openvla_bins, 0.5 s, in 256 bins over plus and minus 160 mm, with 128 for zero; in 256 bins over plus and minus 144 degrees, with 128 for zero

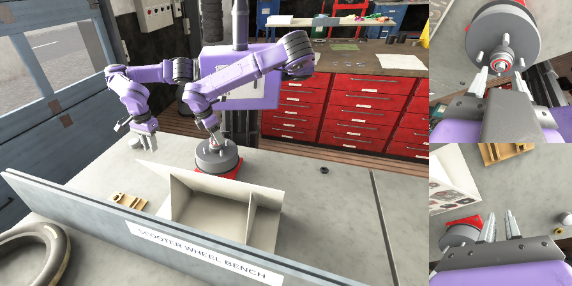R -243 15 850, 8 81 59, -89 -21 40, 22. L 11 -24 893, 37 66 65, -40 -52 75, 55. Base. Camera 672, -7 -81 -59

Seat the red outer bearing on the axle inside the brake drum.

128 128 128 128 128 128 60 128 128 128 128 128 128 68 128 128 128
